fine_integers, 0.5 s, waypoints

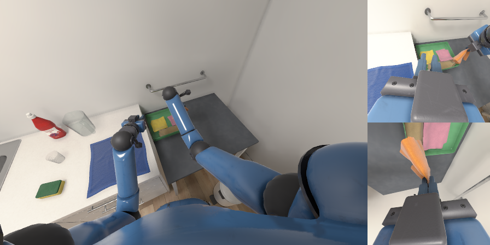R 689 -100 1038, 39 -31 -87, 85 48 21, 6. L 561 141 1127, 88 -13 -47, -14 -99 0, 16. Base. Head -10 52. Camera 104 -13 1631, 60 -11 -79, -17 -98 0
68852,-10003,103812,13797,22302,-904,605,56095,14107,112704,26218,-1875,15801,1588,0,0,0,-1758,9092

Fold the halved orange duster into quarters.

72310,-7937,107003,11448,23019,-506,518,56086,14111,112709,26216,-1875,15802,1589,-17,-6,0,-1762,9091
